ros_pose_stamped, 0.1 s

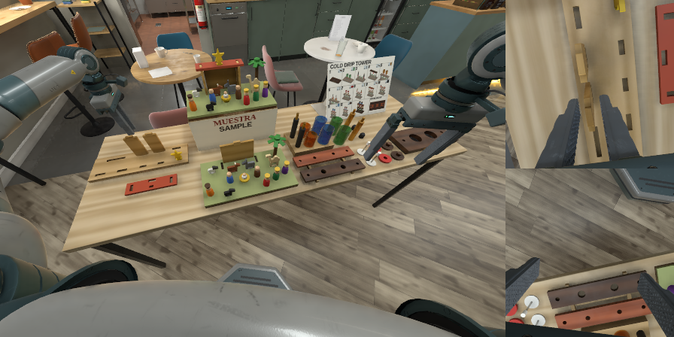R 479 -351 281, 0 0 -100, 0 100 0, 128. L 629 581 171, 0 -1 -100, -93 -36 0, 27. Base. Camera 129 9 638, 60 7 -80, 11 -99 0
right_pose: {position: {x: 0.4793, y: -0.3512, z: 0.2806}, orientation: {x: 0.000, y: -1.000, z: 0.000, w: 0.001}}
right_gripper: {position: 0.1280}
left_pose: {position: {x: 0.6291, y: 0.5808, z: 0.1712}, orientation: {x: 0.825, y: -0.566, z: 0.005, w: 0.003}}
left_gripper: {position: 0.0268}
base: {forward: 0.0000, left: 0.0000, turn_left: 0.000}

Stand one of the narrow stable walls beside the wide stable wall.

right_pose: {position: {x: 0.4793, y: -0.3515, z: 0.2804}, orientation: {x: 0.000, y: -1.000, z: 0.000, w: 0.000}}
left_pose: {position: {x: 0.6283, y: 0.6021, z: 0.1623}, orientation: {x: 0.825, y: -0.565, z: 0.003, w: -0.002}}
